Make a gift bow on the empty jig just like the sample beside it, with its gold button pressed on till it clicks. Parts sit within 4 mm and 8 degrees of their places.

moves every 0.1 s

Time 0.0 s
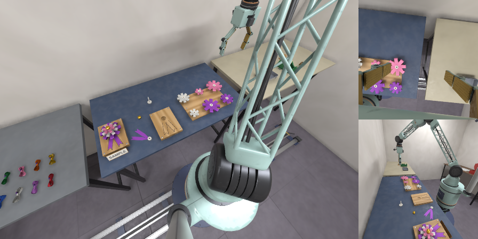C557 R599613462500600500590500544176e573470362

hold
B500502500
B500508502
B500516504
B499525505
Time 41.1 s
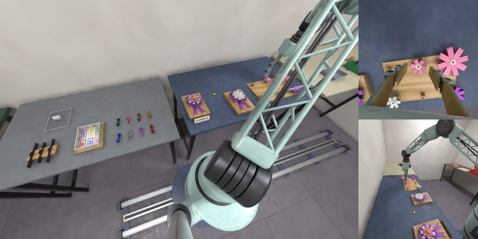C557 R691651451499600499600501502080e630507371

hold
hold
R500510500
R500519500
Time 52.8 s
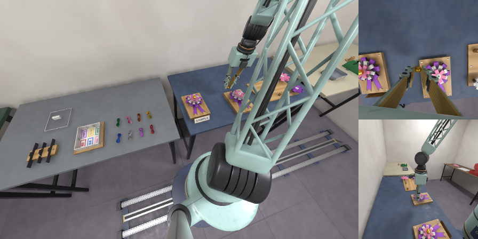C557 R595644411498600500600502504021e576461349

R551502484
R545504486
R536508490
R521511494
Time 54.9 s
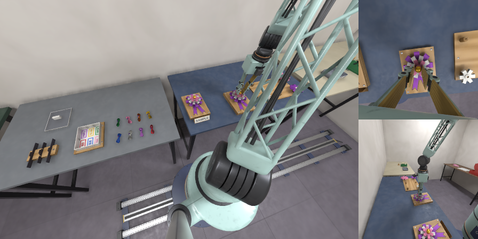C557 R616651405500600500600500504027e589466350

hold
hold
R500497501
R500493500
R500491500
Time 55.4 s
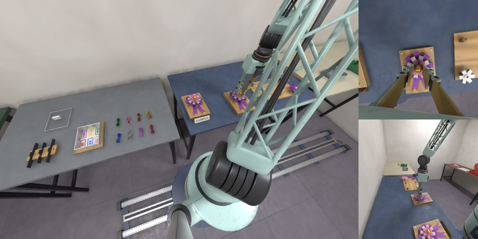C557 R616651405500600500600500504033e589465349

R500491500
R500494500
hold
hold
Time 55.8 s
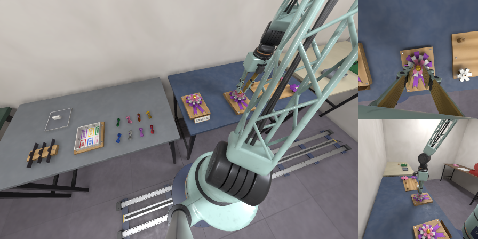C557 R616647405500600500600500504033e588463348

R500501500500500500467
hold
hold
hold
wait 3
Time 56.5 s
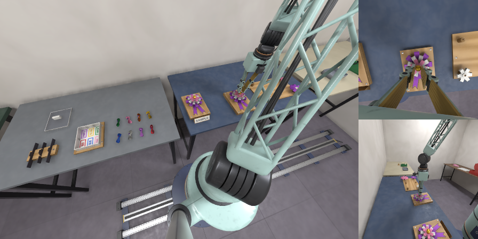C557 R616648405500600500600500504021e588464348

hold
hold
hold
hold
R500504500
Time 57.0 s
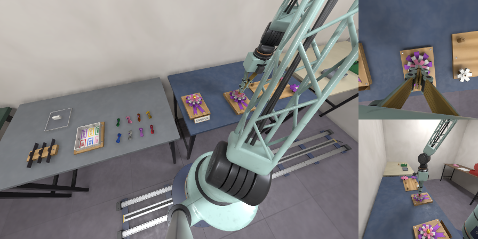C557 R616648405500600500600500504000e588464348

R500508500
R500511500
R500511500
R500514500
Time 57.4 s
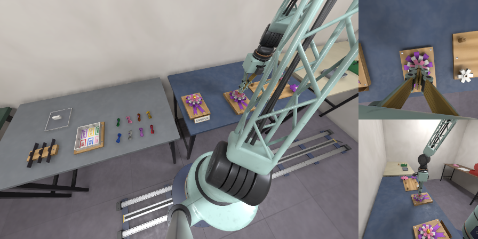C557 R616649405500600500600500504000e589465349

R500517499
hold
hold
hold
R500510500
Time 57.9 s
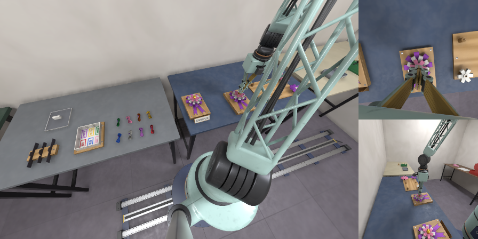C557 R616649405500600500600500504000e589465349

R500503500
R500498499
R500494499
hold
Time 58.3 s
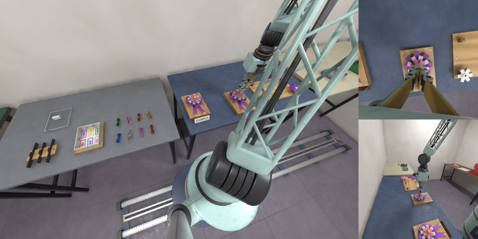C557 R616648405500600500600500504000e588464348

R500497500500500500535
hold
hold
hold
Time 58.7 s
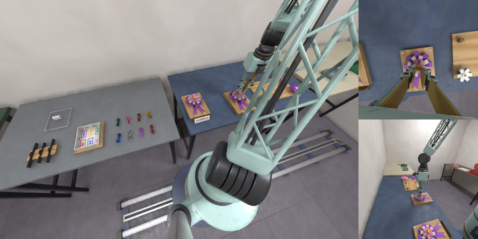C557 R616647405500600500600500504023e588463348

hold
hold
hold
R500504500
R500508500
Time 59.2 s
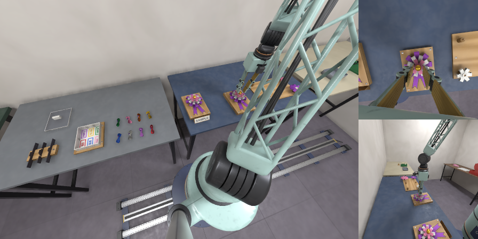C557 R616647405500600500600500504035e588464348

R500509500
R499507500
R500504500
hold
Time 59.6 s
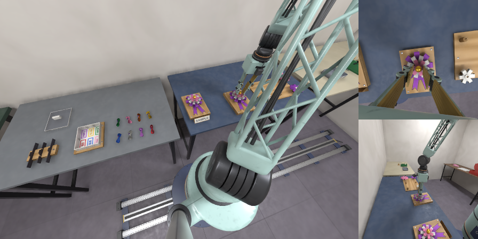C557 R616651405500600500600500504035e589465350

hold
R500499500500500500483
hold
hold
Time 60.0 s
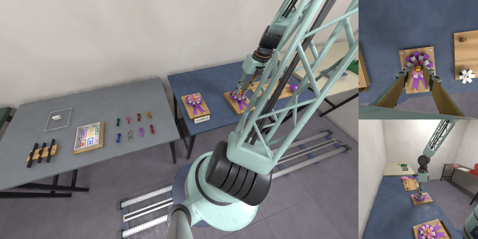C557 R616651405500600500600500504032e589465350

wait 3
R500500500500500500495
hold
hold
R500499500
R500497500
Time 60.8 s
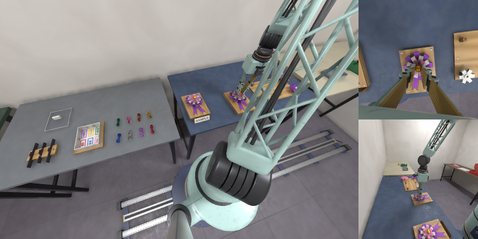C557 R616651405500600500600500504021e589465350

hold
hold
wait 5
R500501500
R500503500
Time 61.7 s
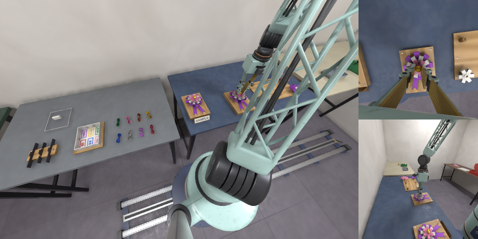C557 R616650405500600500600500504021e589465350

hold
hold
R500501500
hold
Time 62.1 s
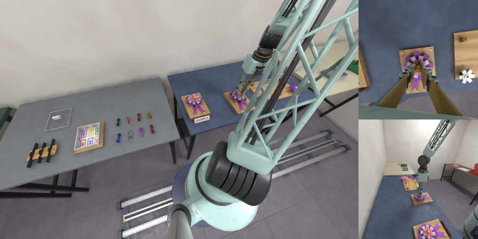C557 R616651405500600500600500504021e589465350

hold
R500501501500500500516
hold
hold
hold
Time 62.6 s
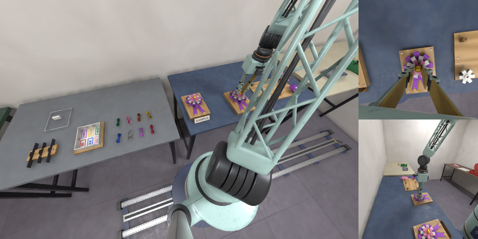C557 R616651405500600499600500504032e589466350

hold
hold
R500498500500500500508
R500490500
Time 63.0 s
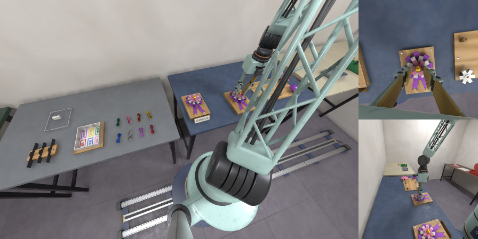C557 R616651405500600500600500504046e589465350

R499480499500500500516
R498467497
R497459493500500500522
R493455484
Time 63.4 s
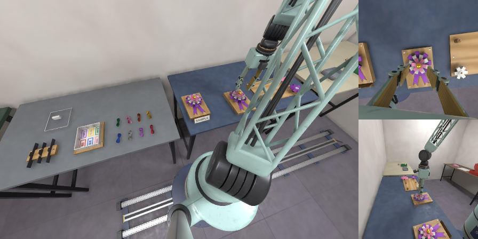C557 R615639404500600500600500504071e585459341

R489457476500500500515
R487464474
R489471477499500501505
R492480484
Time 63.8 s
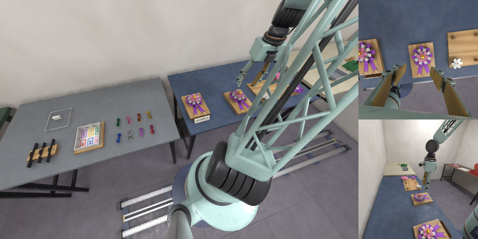C557 R611623395501600501600499504090e577449325

R495486489
R497494495
R499498498
hold
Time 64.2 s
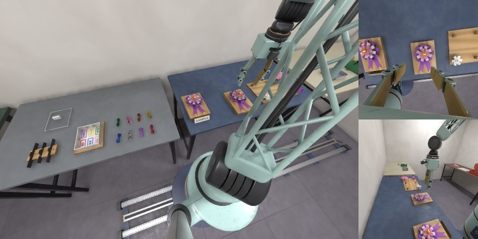C557 R609620392500600501600500504090e575447321

hold
hold
hold
hold
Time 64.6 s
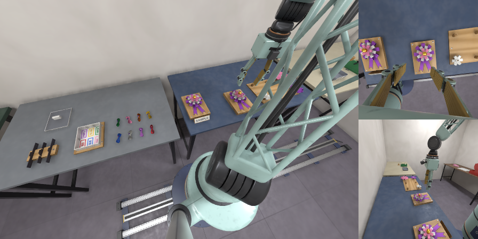C557 R609620391500600500600500504090e575447321

hold
hold
hold
hold
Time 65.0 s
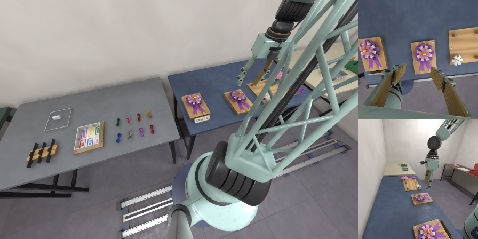C557 R609620391500600500600500504090e575447321

done
